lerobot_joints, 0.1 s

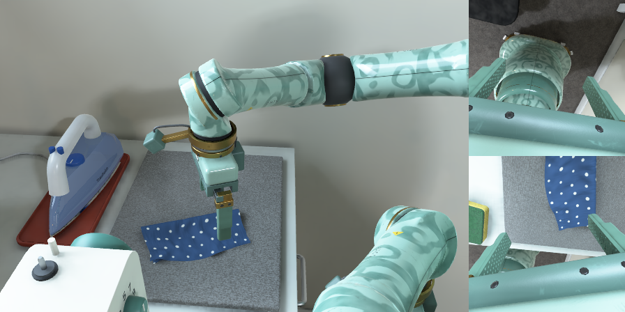R joints 78 29 -61 90 119 -137 83, 550 -168 900, 2 -3 -100, 37 -93 3, 110. L joints 95 3 -113 119 98 -86 145, 285 -20 789, -1 0 -100, 0 -100 0, 110. Torso joints 258. Camera 459 373 1384, 9 -81 -57, -99 -10 -1
{"right_j1.pos": 77.8, "right_j2.pos": 28.8, "right_j3.pos": -60.9, "right_j4.pos": 90.4, "right_j5.pos": 118.7, "right_j6.pos": -136.9, "right_j7.pos": 82.6, "right_grip.pos": 100, "left_j1.pos": 95.0, "left_j2.pos": 2.6, "left_j3.pos": -113.4, "left_j4.pos": 118.9, "left_j5.pos": 97.9, "left_j6.pos": -85.9, "left_j7.pos": 145.1, "left_grip.pos": 100, "t1.pos": 258.4}

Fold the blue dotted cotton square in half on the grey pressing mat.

{"done": true}
